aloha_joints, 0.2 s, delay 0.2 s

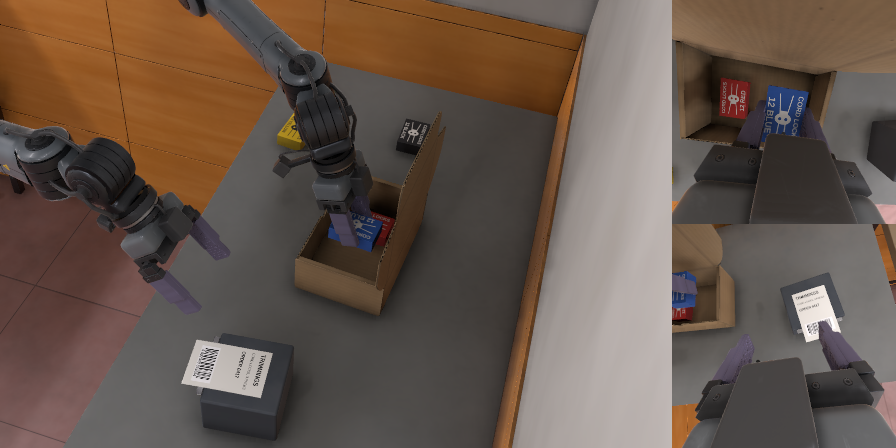R joints -20 -9 8 124 -6 -63 -6, 442 -260 176, 65 0 -76, 0 -100 0, 94. L joints 35 -5 -39 58 -21 -71 54, 603 -31 110, 34 -3 -94, -9 -100 0, 49. Torso joints 548. Camera 787 -932 1092, -16 66 -73, 95 30 6
[0.611, -0.095, -0.675, 1.008, -0.364, -1.236, 0.941, 0.52, -0.351, -0.150, 0.134, 2.164, -0.097, -1.104, -0.111, 1.00, 0.548]

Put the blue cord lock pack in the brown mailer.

[0.627, -0.102, -0.738, 0.879, -0.296, -1.117, 0.932, 0.43, -0.350, -0.150, 0.135, 2.164, -0.098, -1.105, -0.111, 1.00, 0.548]
